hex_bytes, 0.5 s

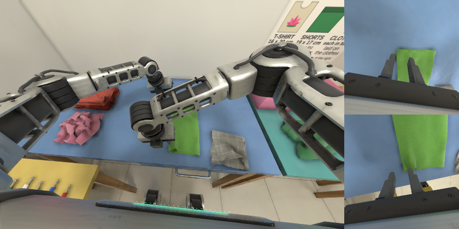R -31 424 195, 18 97 14, 98 -18 -1, 30. L -21 427 454, 35 92 17, 93 -32 -18, 29. Base. Head 5 52. Camera 1277, 0 79 62, 100 0 0

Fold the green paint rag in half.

AA3B448219918C347BAAA86F85C7D784C6BEB83AB2800800800800800
